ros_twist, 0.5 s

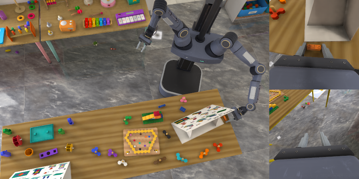R 216 -504 945, 66 -30 -68, -42 -91 0, 42. L 594 366 778, 42 -64 -64, -84 -55 0, 55. Base. Camera 1329 -299 2579, -40 -8 -91, -26 97 2

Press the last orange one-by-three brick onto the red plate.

right_twist: {linear: {x: 0.000, y: 0.000, z: 0.000}, angular: {x: 0.00, y: 0.00, z: 0.00}}
right_gripper: {position: 0.042}
left_twist: {linear: {x: 0.000, y: -0.001, z: 0.000}, angular: {x: 0.00, y: 0.00, z: 0.00}}
left_gripper: {position: 0.037}
cmd_vel: {linear: {x: 0.000, y: 0.000}, angular: {z: 0.000}}
